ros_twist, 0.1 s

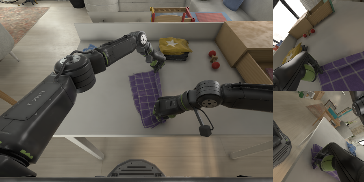R 321 -108 873, 12 0 -99, 4 100 0, 0, tips 16 43 124, 24 53 126, 5 51 126, -13 51 122, -28 53 110. L 599 -110 874, 0 0 -100, -28 96 0, 0, tips 10 -54 116, 20 -37 120, 3 -60 127, -13 -51 122, -28 -52 110. Base. Head 0 54. Camera 97 -2 1377, 59 0 -81, 0 -100 0

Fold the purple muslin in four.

right_twist: {linear: {x: 0.000, y: 0.000, z: 0.000}, angular: {x: 0.00, y: 0.00, z: 0.00}}
right_gripper: {position: 0.028}
right_thumb: {thumb_x: -0.003, thumb_y: -0.125, thumb_z: 0.020}
right_index: {index_x: 0.008, index_y: 0.078, index_z: 0.000}
right_middle: {middle_x: 0.002, middle_y: 0.033, middle_z: -0.009}
right_ring: {ring_x: 0.000, ring_y: 0.041, ring_z: -0.001}
right_little: {little_x: 0.001, little_y: 0.033, little_z: 0.000}
left_twist: {linear: {x: 0.000, y: 0.000, z: 0.000}, angular: {x: 0.00, y: 0.00, z: 0.00}}
left_gripper: {position: 0.031}
left_thumb: {thumb_x: -0.002, thumb_y: 0.100, thumb_z: 0.013}
left_index: {index_x: 0.008, index_y: -0.081, index_z: 0.008}
left_middle: {middle_x: -0.001, middle_y: -0.055, middle_z: 0.007}
left_ring: {ring_x: 0.001, ring_y: -0.035, ring_z: -0.005}
left_little: {little_x: 0.009, little_y: -0.032, little_z: -0.004}
cmd_vel: {linear: {x: 0.000, y: 0.000}, angular: {z: 0.00}}
head: {pan: 0.00, tilt: 0.00}
